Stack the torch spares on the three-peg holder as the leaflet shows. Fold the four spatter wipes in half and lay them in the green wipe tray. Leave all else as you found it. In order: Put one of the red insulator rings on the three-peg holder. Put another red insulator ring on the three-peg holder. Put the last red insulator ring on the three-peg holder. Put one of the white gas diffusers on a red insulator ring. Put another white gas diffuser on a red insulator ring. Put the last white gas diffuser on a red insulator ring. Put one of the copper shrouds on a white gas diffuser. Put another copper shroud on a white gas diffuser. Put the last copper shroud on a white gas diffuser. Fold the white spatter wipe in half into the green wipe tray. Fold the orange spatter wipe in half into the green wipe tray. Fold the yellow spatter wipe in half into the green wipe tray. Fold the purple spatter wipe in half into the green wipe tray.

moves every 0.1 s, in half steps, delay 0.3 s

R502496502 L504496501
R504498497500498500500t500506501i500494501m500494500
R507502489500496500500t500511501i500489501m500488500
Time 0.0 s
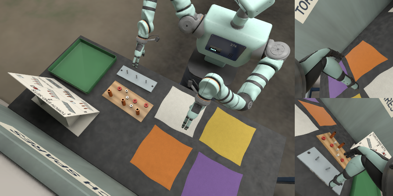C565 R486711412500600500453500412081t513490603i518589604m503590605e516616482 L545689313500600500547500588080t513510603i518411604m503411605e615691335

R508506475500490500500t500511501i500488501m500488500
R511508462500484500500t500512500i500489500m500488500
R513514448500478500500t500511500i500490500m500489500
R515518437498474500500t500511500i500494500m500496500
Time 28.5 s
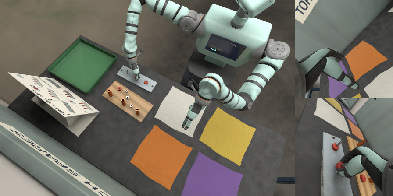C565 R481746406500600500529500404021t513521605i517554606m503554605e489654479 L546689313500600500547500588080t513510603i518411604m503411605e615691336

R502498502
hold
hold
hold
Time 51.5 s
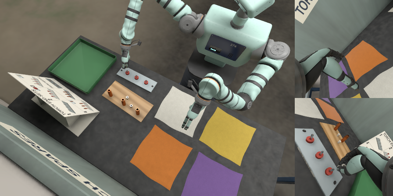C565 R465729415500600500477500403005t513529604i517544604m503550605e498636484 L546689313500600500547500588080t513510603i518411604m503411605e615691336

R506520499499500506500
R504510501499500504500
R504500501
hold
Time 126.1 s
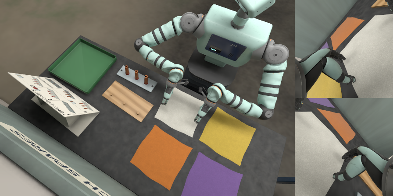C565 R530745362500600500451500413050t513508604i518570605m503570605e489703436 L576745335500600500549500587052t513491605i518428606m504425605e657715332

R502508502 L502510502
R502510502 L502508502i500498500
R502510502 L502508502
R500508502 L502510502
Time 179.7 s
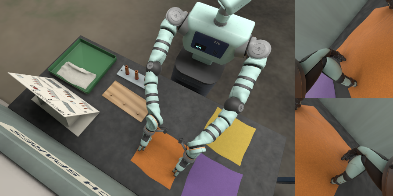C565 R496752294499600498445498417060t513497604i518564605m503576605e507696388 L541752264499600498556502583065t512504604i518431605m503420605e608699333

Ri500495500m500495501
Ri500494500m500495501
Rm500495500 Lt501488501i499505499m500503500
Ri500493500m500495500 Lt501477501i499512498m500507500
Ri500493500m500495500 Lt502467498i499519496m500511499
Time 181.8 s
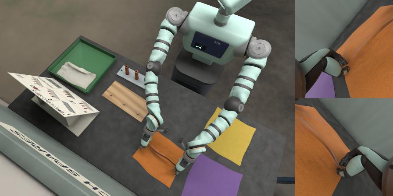C565 R496753294499600498445498417006t513525603i517538600m503549602e507696388 L541753264499600498556503583005t514465601i518453603m503443604e608699334

Rt502520493i498488496m500493499 Lm500505499
Rt502522492i498488495m500493499 Lt503482492
Rt502525491i498488493m500493498
Rt502528489m501491497 Li503515494m501504499
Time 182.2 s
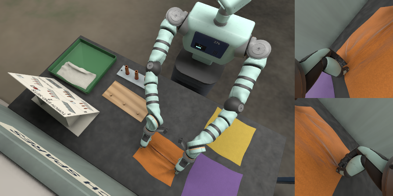C565 R496752294499600498445498417002t513524604i517535602m504541602e507696388 L540753264498600498556502583003t512465602i514454603m503446603e608699334

Rt503529489i498489493
Rm502492497 Lt504481491
Li500516493
Rt502529489 Lt502480491m500504499
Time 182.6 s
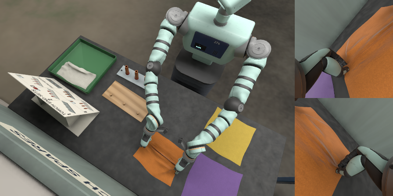C565 R496752294499600498445498417001t513522604i517533602m503537603e507696388 L540753264498600498556502583003t512466602i514454604m503446603e608699334

R501504504 L503502504m500504499
R501500504 L501498504m500504499
R501494504 L501492504t500479490m500504499
R501486504t502530489 L503484504i495515493
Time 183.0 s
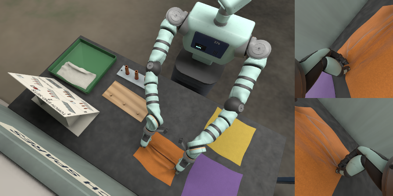C565 R496752294499600498445498417000t513522604i517534602m503536604e507696388 L541752264499600498555502583002t516466602i521455604m504448603e608699333

R501478506 L503476504
R501472506 L503472506t503482491i495515493m500503499
R501472506 L503472506m500504499
R503474506t502530488 L503474504
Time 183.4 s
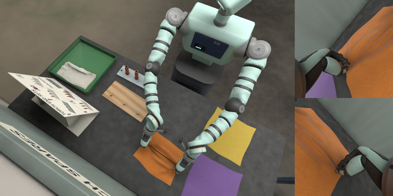C565 R496751293499600498445498417000t513523605i517534602m503536604e506696388 L541751264499600499555502583000t512462601i522456604m504450603e610699333

R501476504 L503474504i498516493
R501476504 L503476504t506483492
R499480504 L503480504i499517492
R499484504 L503484504m500505498
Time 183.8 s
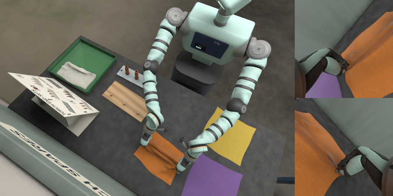C565 R496746294499600498445498417000t513523605i517535603m503536604e503695389 L541746264499600498555502583000t509461601i517456605m503449603e611698332

L503490504t506482491m500506498
R503494504 Li498517492
Lt506481491
hold
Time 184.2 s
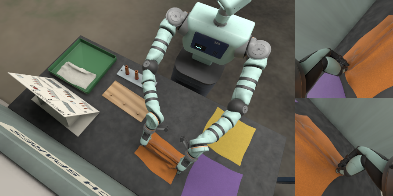C565 R496742294499600498445498417000t513523605i517535603m503536604e502694389 L541742264499600499555502583000t509461602i518456605m503449604e612698331

Li498517491
Lt506480490i498518491m501507497
hold
R499496506 L501496506
hold
L503496504
hold
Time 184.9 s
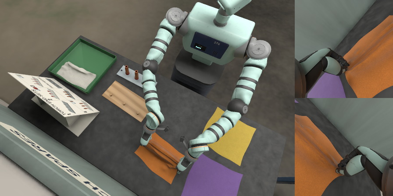C565 R496742294499600498445498417000t513523605i517535603m503536604e502694389 L541742264499600499555502583000t509461602i518456605m503449604e612698331

L503496504
L503494504
R501492506 L503490504
R501484506 L503484504
R503476506 L503478506
R503470506e495482497 L503470506
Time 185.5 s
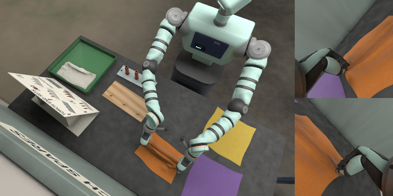C565 R496742294499600498445498417000t513523605i517535603m503536604e502694389 L541742264499600499555502583000t509461602i518456605m503449604e612698331

R501460506e492478497 L503458506
R501452508 L503450508
R502448512 L503448510
R502448516 L504446514
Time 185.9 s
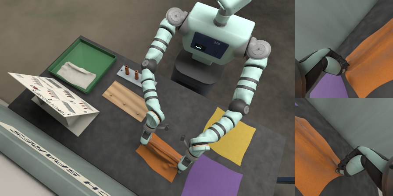C565 R496739294499600498445498417000t513523605i517535603m503536604e500692390 L541739265499600498555502583000t509461602i518456605m503449604e613697330

R505450521 L505450521e513486490
R504454528502498500500 L508454529
R505458534 L509458537502498498500
R505460538502498500500 L510460541502496500500
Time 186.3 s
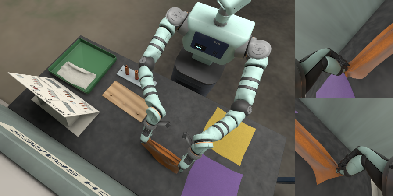C565 R497727296499600498445498417000t513523605i517535603m503536604e497689391 L541727266499600498555502583000t509461602i518456605m503449604e615694329

R506462544502496500500 L508464545502496500500
R507466546 L509466547
R507466546502498500500 L509466547502498498500
R507466546502496500500 L508466545502496498500
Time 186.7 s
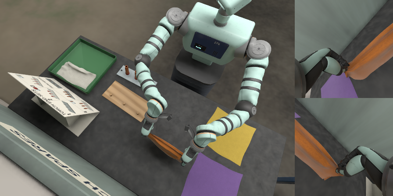C565 R498718302499600499446498416000t513523605i517535603m503536604e491688394 L543718273499600499554502584000t509461602i518456605m503449604e620694327

R506468544 L508466543
R506470540502498498500 L508470541502498500500
R505474532 L507476533
R504480526502498500500 L506480525500498500500
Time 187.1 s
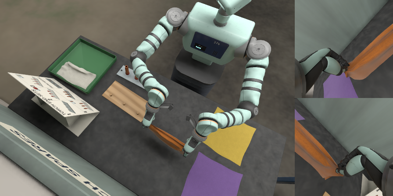C565 R499711312499600499448499415000t513523605i517535603m503536604e485688400 L544711283500600499552501585000t509461602i518456605m503449604e622695327

R503486518 L505484520
R502490512 L504490514
hold
hold
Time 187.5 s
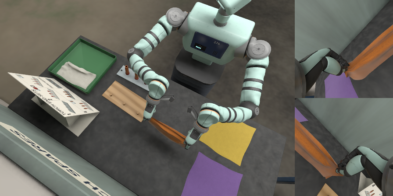C565 R500706319500600499449499414000t513523605i517535603m503536604e481687403 L546706290499600499551501586000t509461602i518456605m503449604e623695327

hold
hold
hold
hold
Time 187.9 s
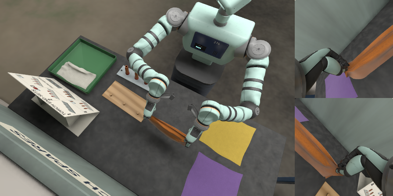C565 R500705320500600500449500414000t513523605i517535603m503536604e480687403 L546705292500600500551501586000t509461602i518456605m503449604e623695327

hold
hold
hold
hold
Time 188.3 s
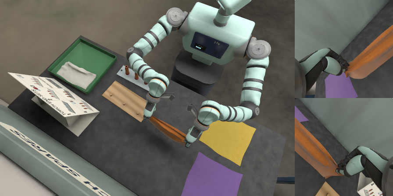C565 R500705320500600500449500414000t513523605i517535603m503536604e480687403 L546705292500600500551501586000t509461602i518456605m503449604e623695327

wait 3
B499497500
B498492500
B497485500
L497494507500500498500 B495479500
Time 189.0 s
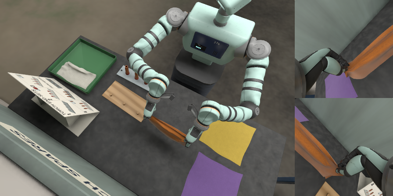C565 R500705320500600500449500414000t513523605i517535603m503536604e480687403 L546705292500600500551501586000t509461602i518456605m503449604e623695327

R493496509 B494474500
B493468500
B491463500
B490458500
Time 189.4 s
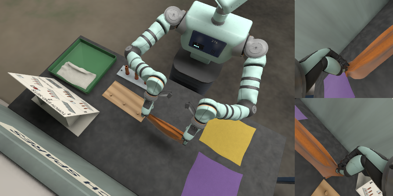C565 R496705324500600500449500414000t513523605i517535603m503536604e476687408 L542705295500600500551500586000t509461602i518456605m503449604e618694331

B489453500
B489449500
B488445500
B486441501
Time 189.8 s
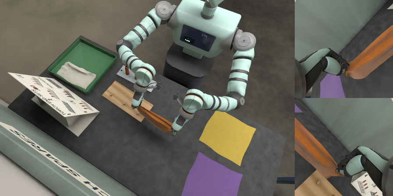C565 R484705335500600500449500414000t513523605i517535603m503536604e463687419 L529705307500600500551500586000t509461602i518456605m503449604e606694342

B485438501
B485436500
B485434500
B485432500
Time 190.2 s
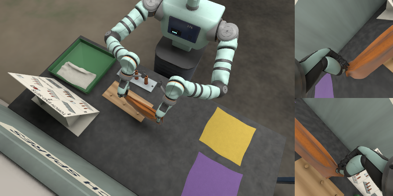C565 R465705351500600500449500414000t513523605i517535603m503536604e445687435 L511705323500600500551500586000t509461602i518456605m503449604e587694358

B484431500
B484430500
B484430500
B484431500
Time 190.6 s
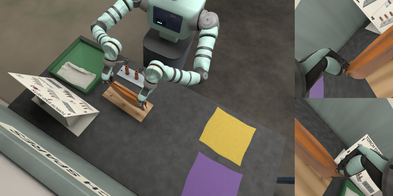C565 R442705372500600500449500414000t513523605i517535603m503536604e422687455 L488705343500600500550500586000t509461602i518456605m503449604e565694378

B484432500
B484433500
B485435500
B486438500
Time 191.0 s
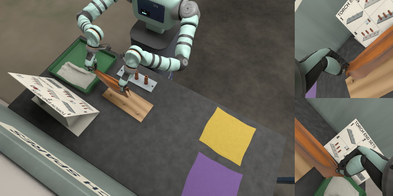C565 R418705393500600500449500414000t513523605i517535603m503536604e398687476 L464705365500600500550500586000t509461602i518456605m503449604e541694399

B487441501
B487444501
B488448500
B489452500
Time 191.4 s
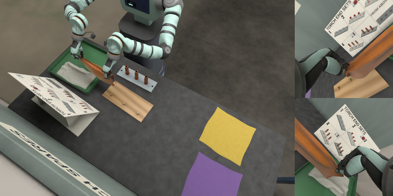C565 R396705413500600500449500414000t513523605i517535603m503536604e376687496 L442705385500600500550500586000t509461602i518456605m503449604e519694419

B490457500
B491462500
B492467500
L506498499 B494472500
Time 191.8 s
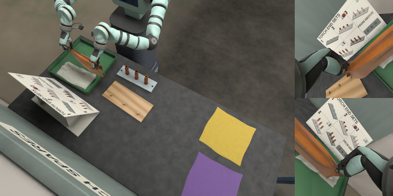C565 R378705429500600500450500414000t513523605i517535603m503536604e358687511 L424705400500600500550500586000t509461602i518456605m503449604e501694435

B495478500
B496484500
B498490500
hold
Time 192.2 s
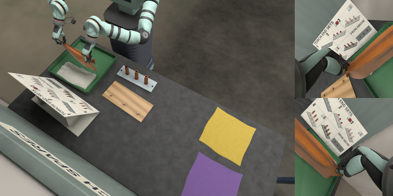C565 R366705439500600500450500414000t513523605i517535603m503536604e346687522 L412705411500600500550500586000t509461602i518456605m503449604e489694445

hold
hold
hold
hold
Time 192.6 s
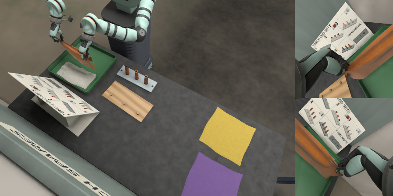C565 R362705442500600500450500414000t513523605i517535603m503536604e343687525 L408705414500600500550500586000t509461602i518456605m503449604e485694449

hold
hold
hold
hold
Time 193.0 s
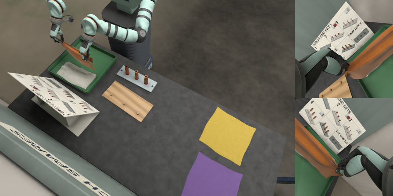C565 R363705442500600500450500414000t513523605i517535603m503536604e342687525 L409705413500600500550500586000t509461602i518456605m503449604e485694449

hold
hold
hold
hold
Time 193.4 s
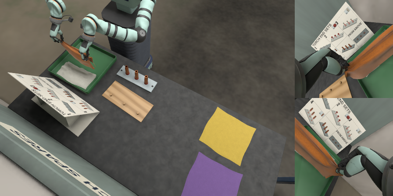C565 R363705442500600500450500414000t513523605i517535603m503536604e342687525 L408705414500600500550500586000t509461602i518456605m503449604e485694449

hold
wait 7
R500500502 L501500504
R498502502 L501502504
R498504502 L501504504
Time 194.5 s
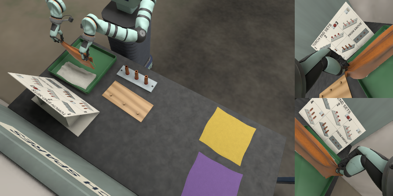C565 R363705442500600500450500414000t513523605i517535603m503536604e342687525 L409705414500600500550500586000t509461602i518456605m503449604e485694449

R498506500 L501506504
R496508501 L501508506
R496512501 L499512506
R494516501 L499516506
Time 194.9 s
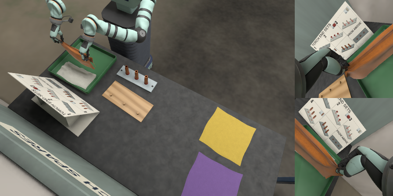C565 R362706441500600500450500414000t513523605i517535603m503536604e342687525 L408706414500600500550500586000t509461602i518456605m503449604e485695449

R492520501 L499520508
R492524499 L499524508
R494526499 L499526508
R496528501 L499530506
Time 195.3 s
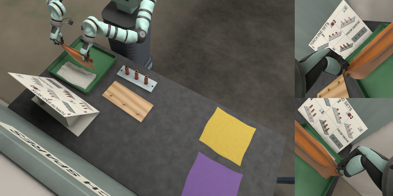C565 R361710441500600500450500414000t513523605i517535603m503536604e342689526 L408710415500600500550500586000t509461602i518456605m503449604e486697450

R498530502 L501530504
R501530504 L503528504
R503528506 L505528507
R506526511498500500500 L508526511498500502500
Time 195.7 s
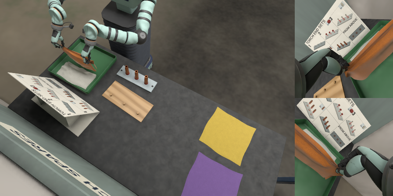C565 R360717440500600500450500414000t513523605i517535603m503536604e343693527 L407717416500600500550500586000t509461602i518456605m503449604e486701451

R508524515496500503500 L510524515496500503500
R511522521494500503500 L513520520494500503500
R516518526494500503500 L516518524494500503500
R516516528494500503500 L516518526494500503500
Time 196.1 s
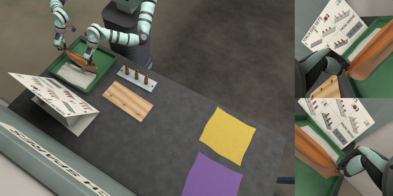C565 R360724442500600499450499414000t513523605i517535603m503536604e343697529 L408724417499600499550501586000t509461602i518456605m503449604e489705453

R516516528495500505500 L516518528493500505500
R516518528495500505500 L516518528493500505500
R516520526494500503500 L516518526494500503500
R514520526492500503500 L516518524494500503500
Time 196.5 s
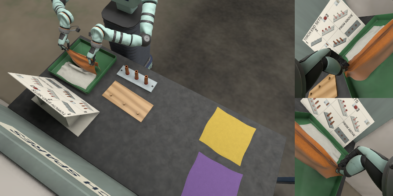C565 R363728447497600494450494414000t513523605i517535603m503536604e342701534 L411729422497600494550507586000t509461602i518456605m503449604e494710455

R514520526493500505500 L516520524492500503500
R514522526493500505500 L516520526492500503500
R514522524493500505500 L516522524493500505500
R516520524493500505500 L514522524493500505500
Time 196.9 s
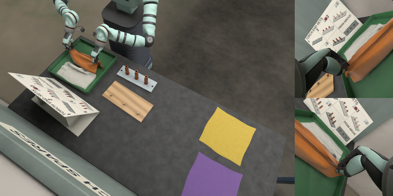C565 R366733452494599489450488414000t513523605i517535603m503536604e341706539 L414733428493599489550513586000t509461602i518456605m503449604e499715458

R516522524493500505500 L514522524493500505500
R513522522493500505500 L513522522492500503500
R511520521492500503500 L513520520492500503500
R509520519492500503500 L511520519493500505500
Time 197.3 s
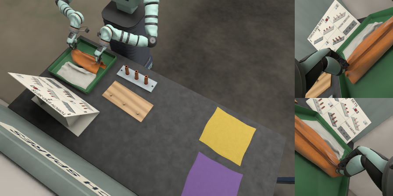C565 R369739457490598483450481415000t513523605i517535603m503536604e342711544 L417739433490598483549520585000t509461602i518456605m503449604e504720462

R508518517495500505500 L510518515493500505500
R508516515495500505500e499506510 L510514513494500503500
R508512513494500503500 L508512511496500503500
R505508509 L505508509496500503500
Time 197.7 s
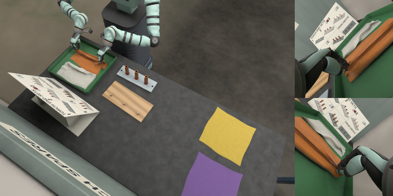C565 R371744461487597478451474417000t513523605i517535603m503536604e342716549 L419744437486597478549526583000t509461602i518456605m503449604e509724466

R503506508498500502500 L505506507496500501500
R503504506 L505504505
R503502506498500500500 L503502506498500500500
R503500504498500500500
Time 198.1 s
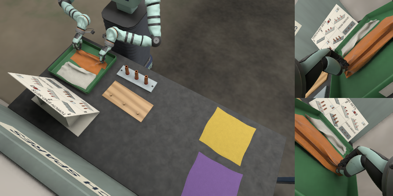C565 R373746463485596475451471418000t513523605i517535603m503536604e343717551 L420746438485596475548529583000t509461602i518456605m503449604e512726468

hold
R500498502
hold
hold
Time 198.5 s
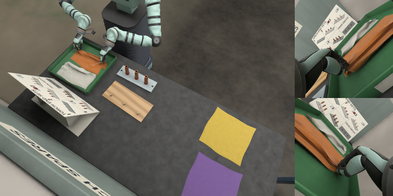C565 R373748464484595473452469418000t513523605i517535603m503536604e343718552 L421748439485595474548531582000t509461602i518456605m503449604e513726469

hold
R500498500 L502498500
hold
L500498500
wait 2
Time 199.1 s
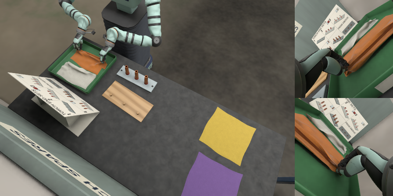C565 R373748463485595474452469418000t513523605i517535603m503536604e343718552 L421748439485595474548531582000t509461602i518456605m503449604e513726469

R500496502
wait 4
L502496502
R503496504502500500500 L505496503502500500500
R503496506506500497500 L505496507504500497500
R503494506508500497500 L506494511506500497500e499496496
R505494507507500495500 L508494513507500495500
